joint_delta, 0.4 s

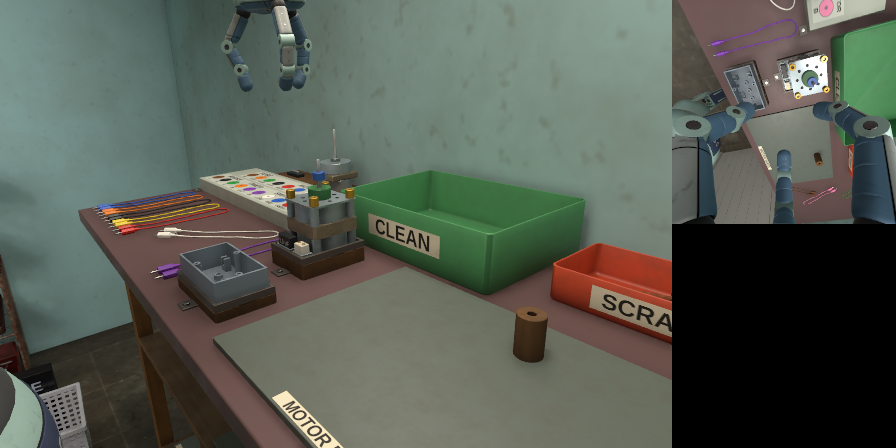R joints -23 12 93 -4 68 69, 434 179 290, 0 -1 -100, 72 -70 1, 70, tips 0 -43 147, 37 21 147, -37 21 147. Torso joints 288. Base. Camera 93 -427 300, 55 77 -31, 80 -59 -5

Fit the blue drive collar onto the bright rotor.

done
